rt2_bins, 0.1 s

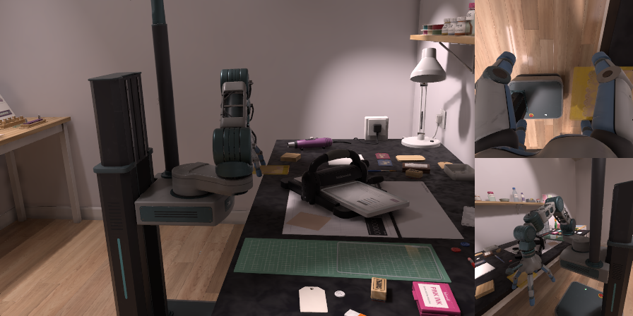R 170 397 7, 0 0 -100, 69 -72 0, 160, tips 0 -98 155, 98 0 155, 0 98 155, -98 0 155. Base. Camera 418 -1303 534, -15 95 -27, 99 15 -5

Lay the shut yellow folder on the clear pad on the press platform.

0 128 128 128 128 128 128 0 128 128 128 128 128 128 128 128 128 128 128 128 128 128 128
